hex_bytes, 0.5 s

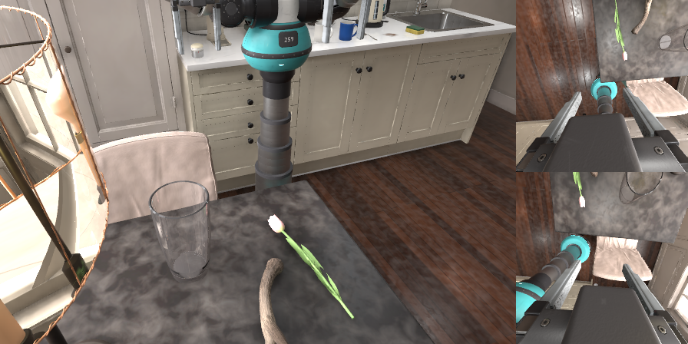R -142 267 902, 0 100 0, -94 0 -34, 80. L 198 229 864, 0 100 0, -94 0 -34, 80. Camera 1513, 0 58 81, 100 0 0

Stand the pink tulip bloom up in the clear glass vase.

7D98229E780683F7AC191800800800800800800000
